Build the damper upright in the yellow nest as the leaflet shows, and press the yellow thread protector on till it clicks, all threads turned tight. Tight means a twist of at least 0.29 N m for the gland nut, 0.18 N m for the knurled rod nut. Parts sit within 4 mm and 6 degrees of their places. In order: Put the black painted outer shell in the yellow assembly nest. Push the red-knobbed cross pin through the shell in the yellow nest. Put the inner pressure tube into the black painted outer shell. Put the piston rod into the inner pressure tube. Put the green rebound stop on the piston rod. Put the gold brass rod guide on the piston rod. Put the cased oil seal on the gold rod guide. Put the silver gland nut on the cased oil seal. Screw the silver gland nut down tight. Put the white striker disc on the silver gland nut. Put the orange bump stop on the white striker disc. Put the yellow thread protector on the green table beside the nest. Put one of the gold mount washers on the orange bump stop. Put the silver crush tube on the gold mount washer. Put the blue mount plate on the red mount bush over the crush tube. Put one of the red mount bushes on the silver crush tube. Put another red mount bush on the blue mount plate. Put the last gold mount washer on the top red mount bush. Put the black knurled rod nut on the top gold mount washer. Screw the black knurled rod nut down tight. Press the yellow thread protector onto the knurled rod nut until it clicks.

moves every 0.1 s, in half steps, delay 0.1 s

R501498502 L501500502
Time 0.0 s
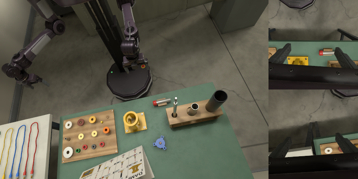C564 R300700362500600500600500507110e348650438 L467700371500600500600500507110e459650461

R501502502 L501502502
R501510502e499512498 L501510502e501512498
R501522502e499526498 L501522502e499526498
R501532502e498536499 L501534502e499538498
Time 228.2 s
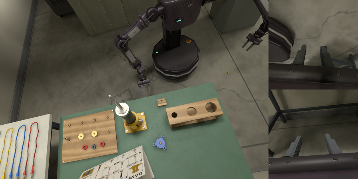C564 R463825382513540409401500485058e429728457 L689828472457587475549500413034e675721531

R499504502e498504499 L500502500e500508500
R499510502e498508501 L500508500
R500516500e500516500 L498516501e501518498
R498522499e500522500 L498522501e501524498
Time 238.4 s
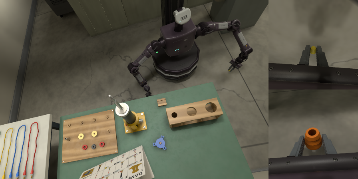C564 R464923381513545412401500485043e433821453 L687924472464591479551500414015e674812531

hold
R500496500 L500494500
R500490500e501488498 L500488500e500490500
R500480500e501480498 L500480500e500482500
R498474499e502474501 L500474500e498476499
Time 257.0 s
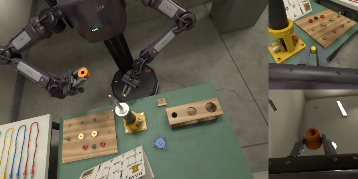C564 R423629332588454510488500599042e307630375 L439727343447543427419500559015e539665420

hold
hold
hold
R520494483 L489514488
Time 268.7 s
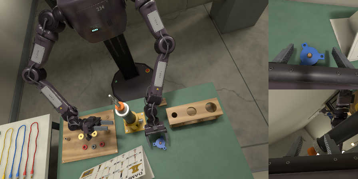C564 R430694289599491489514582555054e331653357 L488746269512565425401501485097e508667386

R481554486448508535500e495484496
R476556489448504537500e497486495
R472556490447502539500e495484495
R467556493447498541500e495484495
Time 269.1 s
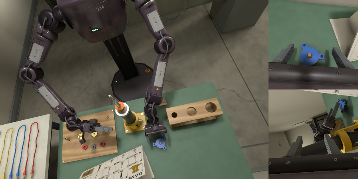C564 R425707286598511483492598519054e329650357 L488747269512565425401501485097e508667386

R464556494449494541500e497486495
R461554497451490540500e499488496
R456552500451486540500e497488497
R454552501453484541500e497488495
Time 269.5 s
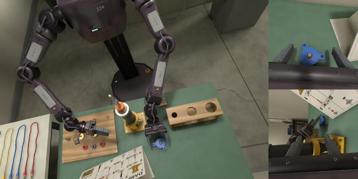C564 R417720284592533478463591480054e327646356 L488746269512565425401501485097e508667386

R453548503457482542500e497488497
R451546505461478541500e499488498
R448542506464476540500e499490498
R450540509466476538500e499490496
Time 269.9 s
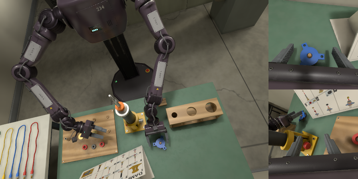C564 R406731284582552476444564447054e326643356 L488746269512565425401501485097e508667386

R452534509469474535500e501490496
R452530509472474532500e501492496
R451528511475476530500e498492499
R457524513480476527500e501494498
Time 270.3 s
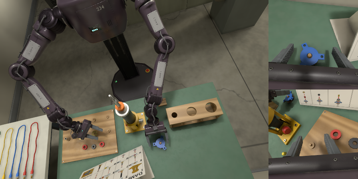C564 R395740285570567477443533424054e324640357 L488746269512565425401501485097e508667386

R461520512482478526500e501494498
R464518509485480523500e503496497
R468514510488480520500e504498495
R473510509491484516500
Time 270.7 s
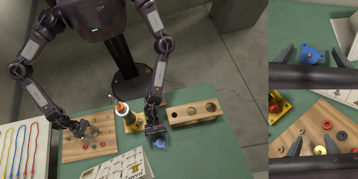C564 R386745287560577478453511412054e323639357 L488747269512565425401501485097e508667386

R477508508492488512500
R484504506493490509500
R490502507496492507500
R496500505
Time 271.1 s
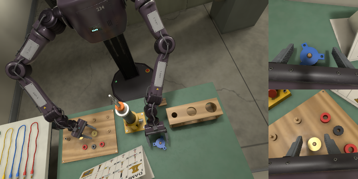C564 R380747289555581479462501407054e323638357 L488747269512565425401501485097e508667386

hold
hold
hold
hold
R499520502
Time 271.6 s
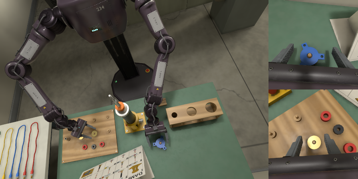C564 R380747289554582479464500407054e323637357 L488747269512565425401501485097e508667386

R499540502
R501540502
R502528501
R501514502
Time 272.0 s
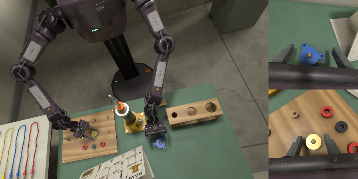C564 R380755289554582479464500407054e326641356 L488747269512565425401501485097e508667386

hold
hold
R501496502499500502460
R501498502499500502460
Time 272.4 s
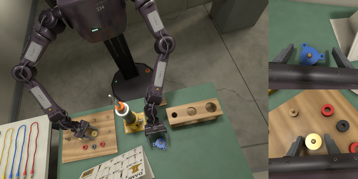C564 R380756289554582479464500407054e327643355 L488747269512565425401501485097e508667386

R501498502500500500460
hold
R501496502500500500460
R499498502500500500490
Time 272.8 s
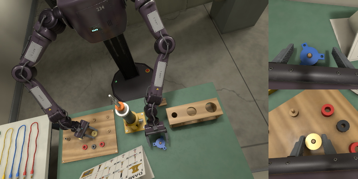C564 R380756289553582479464500407041e327643355 L488747269512565425401501485097e508667386

R499496502500500500490
R501486502500500500490
R502474501
R501460502
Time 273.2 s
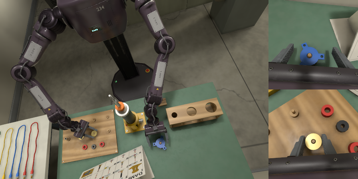C564 R380755289553582479464500407041e326642355 L488747269512565425401501485097e508667386

R501446504
R503420503
R507400504
R518392509500498500500
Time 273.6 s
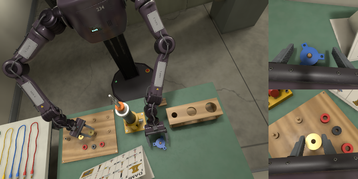C564 R380741289553582479463500407041e321635358 L488747269512565425401501485097e508667386

R529394515500494500500
R540396520500492500500
R546398521500492500500
R547400524502492501500
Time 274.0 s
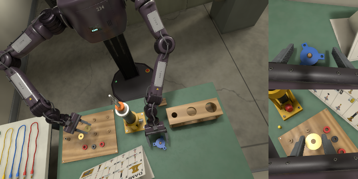C564 R387718292554582481467500406041e314626363 L488747269512565425401501485097e508667386

R547400524502492501500
R549400524500492500500
R549402524500492500500
R549402524500492500500
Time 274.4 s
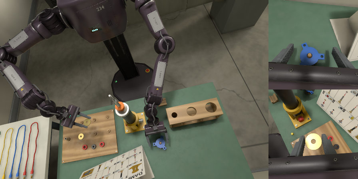C564 R397696297555582484472500404041e312621365 L488747269512565425401501485097e508667386

R550400523500492500500e515468484
R548400522502492501500
R547400524502492501500
R549402524501492498500
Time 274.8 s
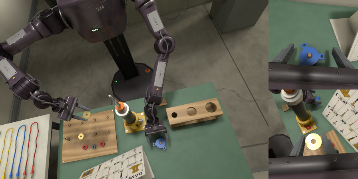C564 R407674301556582487478500402041e314615363 L488747269512565425401501485097e508667386

R549400524500492500500
R547400524500492500500
R549402524500492500500
R556406522500492500500
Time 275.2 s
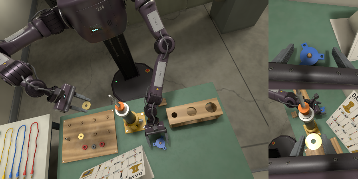C564 R417653306557582491484500401041e319608359 L488747269512565425401501485097e508667386

R565414519500492500500e551452469
R573432513
R581454509500498500500
R584476503
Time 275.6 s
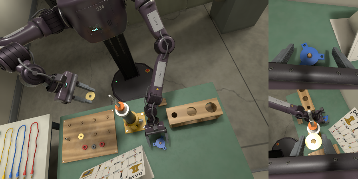C564 R432636309557582493488500401041e329599353 L488747269512565425401501485097e508667385

R582490498
R570498497
R553502496
R529500500
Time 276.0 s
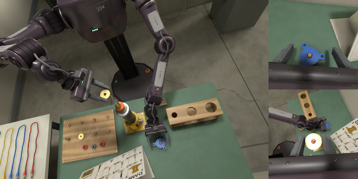C564 R449634308557582494489500401041e343594346 L488747269512565425401500485097e508667385

hold
hold
hold
hold
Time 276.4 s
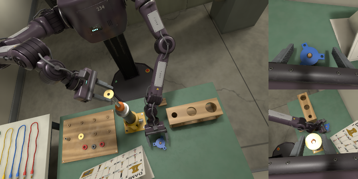C564 R451634308557582493488500401041e346594345 L488747269512565425401501485097e508667386

hold
R501506502
R499512504
R499516504
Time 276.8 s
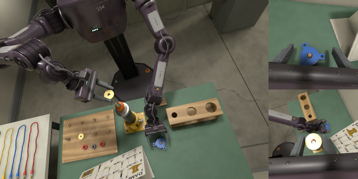C564 R451635307557582494488500401041e346594345 L488747269512565425401500485097e508667386

R499522502
R499536502
R499548502
R499550502
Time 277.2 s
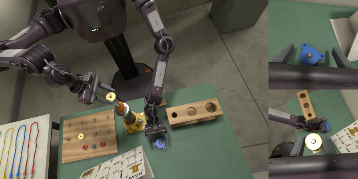C564 R451642307557582494488500401041e345597344 L488747269512565425401500485097e508667386

R501546502
R499536502
R499524502500500500514
hold
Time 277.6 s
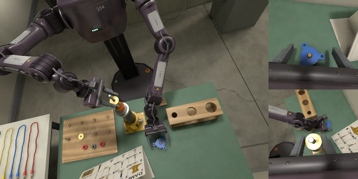C564 R451652307557582494488500401041e344602343 L488747269512565425401500485097e508667386

R501502504
hold
hold
hold
